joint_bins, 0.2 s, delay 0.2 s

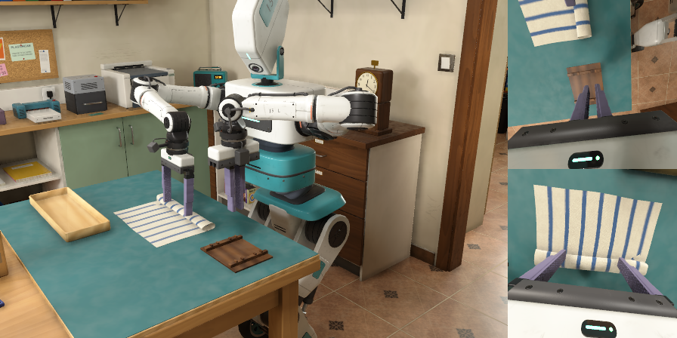R joints 102 19 -101 103 -84 80 -92, 417 -31 833, 7 -1 -100, -8 -100 0, 128. L joints 121 55 -110 112 108 -89 -39, 410 251 916, 0 0 -100, -100 5 0, 14. Torso joints 256. Base. Camera 1140 1180 1414, -62 -72 -32, -76 65 -1

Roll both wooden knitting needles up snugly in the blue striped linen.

129 130 129 146 126 127 139 255 128 128 128 128 128 128 128 28 128 128 128 128
